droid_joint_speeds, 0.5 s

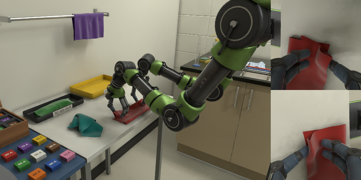R joints -15 20 92 -11 -84 -162, 594 -99 24, -17 0 -98, -98 9 17, 22, tips 0 -20 145, 12 19 146, -12 19 146. L joints -16 22 90 -11 -84 -161, 601 83 26, -18 0 -98, 98 9 -17, 22, tips 0 21 146, 12 -19 146, -12 -19 147. Torso joints 610. Base. Camera -18 867 549, 52 -77 -37, -82 -56 2

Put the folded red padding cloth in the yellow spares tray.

[0.00, 0.03, 0.04, -0.02, 0.02, -0.01, 0.70, 0.000, -0.011, 0.001, 0.000, 0.011, 0.000, 0.000, 0.010, 0.000, 0.00, 0.02, 0.04, -0.01, 0.03, -0.01, 0.71, 0.000, 0.010, 0.000, 0.000, -0.010, 0.000, 0.000, -0.011, 0.001, 0.000, 0.000, 0.000, 0.000]
